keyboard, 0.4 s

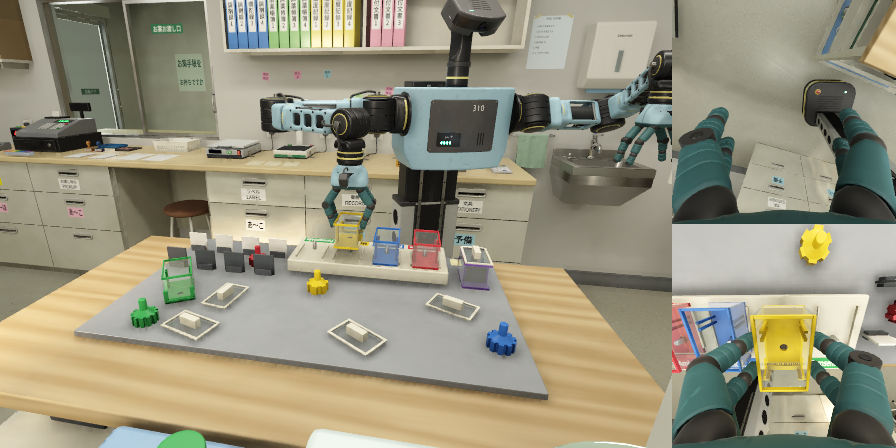R 32 297 856, 0 100 -1, -98 0 19, 52, tips 19 -34 131, 19 34 131, -19 34 131, -19 -34 131. L 796 172 985, 0 100 0, -99 0 -15, 112, tips 19 66 131, 19 -66 131, -19 -66 131, -19 66 131. Base. Camera 1281, 0 34 94, 100 0 0

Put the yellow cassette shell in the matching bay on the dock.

R> f12 s1 i1 x15
